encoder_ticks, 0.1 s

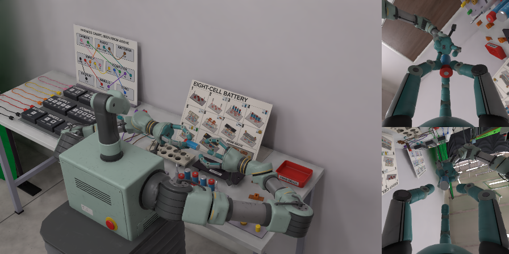R joints 66 54 -82 108 -19 42 23, 448 -50 230, 0 100 0, -70 0 71, 51, tips 0 -33 147, 29 16 146, -29 17 147. L joints 46 48 -52 109 -54 50 81, 447 48 228, 0 -100 -4, 26 4 -97, 20, tips 0 19 146, 14 -8 146, -17 -9 146. Torso joints 343. Base. Camera -717 -860 1263, 67 51 -55, 59 -81 -3
2794,2661,1117,3282,1836,2520,2308,51,0,-33,147,29,16,146,-29,17,147,2574,2596,1459,3290,1431,2618,2964,20,0,19,146,14,-8,146,-17,-9,146,343,0,0,2048

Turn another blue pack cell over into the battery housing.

2794,2661,1117,3283,1836,2520,2308,51,0,-34,147,29,16,146,-29,17,147,2566,2565,1456,3291,1434,2589,2969,5,0,4,139,-5,3,134,2,2,135,343,0,0,2048
